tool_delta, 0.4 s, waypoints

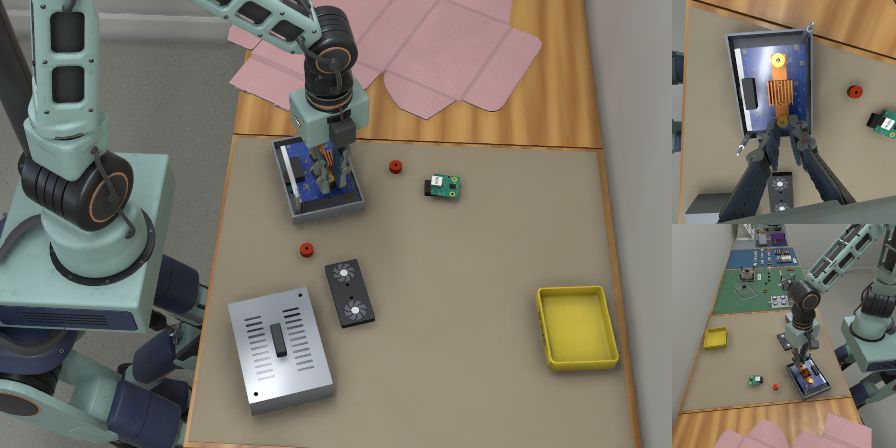R -18 1112 849, 0 100 0, 90 0 44, 14. Base. Camera 1176, -1 82 57, 100 1 0

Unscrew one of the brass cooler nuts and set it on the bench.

R501505500500499424486 B500500500
